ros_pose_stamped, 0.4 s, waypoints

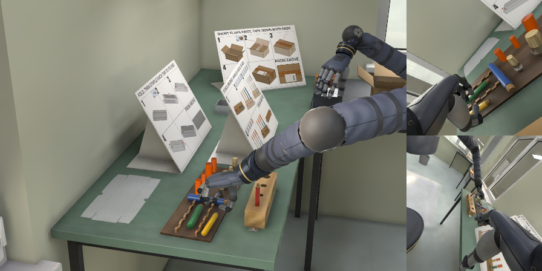R 370 -301 1024, 6 20 -98, 28 94 21, 96, tips 15 -12 123, 21 106 124, 4 106 125, -13 107 122, -28 104 102. L 606 269 844, 21 18 -96, -98 -1 -21, 13, tips 18 -27 106, 18 -67 108, 6 -44 74, -10 -40 66, -22 -39 60. Base. Camera 175 1544 1618, 31 -87 -38, -94 -34 0
right_pose: {position: {x: 0.3696, y: -0.3006, z: 1.0236}, orientation: {x: 0.142, y: 0.984, z: 0.102, w: 0.017}}
right_gripper: {position: 0.0960}
right_thumb: {thumb_x: 0.0149, thumb_y: -0.0120, thumb_z: 0.1231}
right_index: {index_x: 0.0211, index_y: 0.1057, index_z: 0.1242}
right_middle: {middle_x: 0.0040, middle_y: 0.1063, middle_z: 0.1253}
right_ring: {ring_x: -0.0125, ring_y: 0.1067, ring_z: 0.1216}
right_little: {little_x: -0.0282, little_y: 0.1044, little_z: 0.1022}
left_pose: {position: {x: 0.6056, y: 0.2687, z: 0.8439}, orientation: {x: -0.711, y: 0.690, z: -0.013, w: 0.136}}
left_gripper: {position: 0.0130}
left_thumb: {thumb_x: 0.0175, thumb_y: -0.0274, thumb_z: 0.1060}
left_index: {index_x: 0.0176, index_y: -0.0670, index_z: 0.1078}
left_middle: {middle_x: 0.0064, middle_y: -0.0437, middle_z: 0.0744}
left_ring: {ring_x: -0.0101, ring_y: -0.0402, ring_z: 0.0662}
left_little: {little_x: -0.0217, little_y: -0.0394, little_z: 0.0595}
base: {forward: 0.0000, left: 0.0000, turn_left: 0.000}

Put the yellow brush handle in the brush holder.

right_pose: {position: {x: 0.3699, y: -0.3007, z: 1.0233}, orientation: {x: 0.142, y: 0.984, z: 0.102, w: 0.017}}
left_pose: {position: {x: 0.6006, y: 0.2669, z: 0.8090}, orientation: {x: -0.708, y: 0.693, z: -0.013, w: 0.136}}
left_gripper: {position: 0.0127}
left_thumb: {thumb_x: 0.0175, thumb_y: -0.0272, thumb_z: 0.1060}
left_index: {index_x: 0.0176, index_y: -0.0672, index_z: 0.1071}
left_middle: {middle_x: 0.0064, middle_y: -0.0438, middle_z: 0.0742}
left_ring: {ring_x: -0.0102, ring_y: -0.0402, ring_z: 0.0656}
left_little: {little_x: -0.0214, little_y: -0.0394, little_z: 0.0596}
